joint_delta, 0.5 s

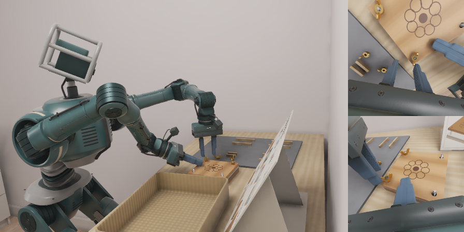R joints 115 -5 -126 112 -151 65 127, 471 109 48, 82 35 -46, 40 -92 0, 0. L joints 102 40 -98 95 -80 90 -2, 482 187 60, -2 1 -100, -83 -56 1, 34. Torso joints 247. Base. Camera 871 -953 493, -41 89 -22, 91 40 -9

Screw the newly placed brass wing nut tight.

R489497491490518477490500 L488446501393501505501500 T499 B500500500
